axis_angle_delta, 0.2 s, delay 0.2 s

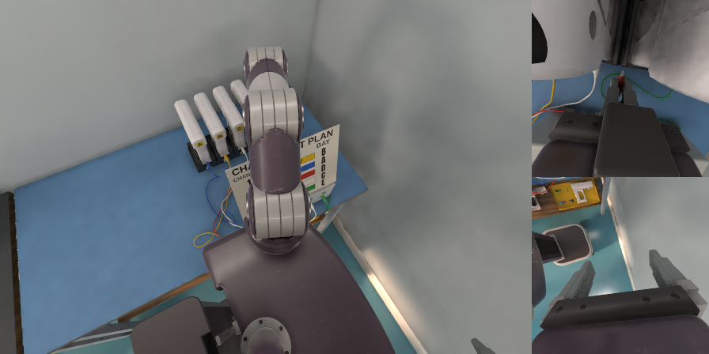R 303 -166 452, 32 29 -90, 95 -11 30, 94. L 194 587 78, -1 32 -95, 100 0 -1, 10. Base. Head 63 63. Camera -31 59 932, 21 40 -89, 89 -45 0

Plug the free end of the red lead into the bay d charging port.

right position: 0.0 0.0 0.0; rotation: -0.36 0.90 0.23 0.1
left position: 0.9 0.1 -0.6; rotation: 1.00 -0.05 -0.01 1.6; gripper: 0.0
base: 0.0 0.0 0.0
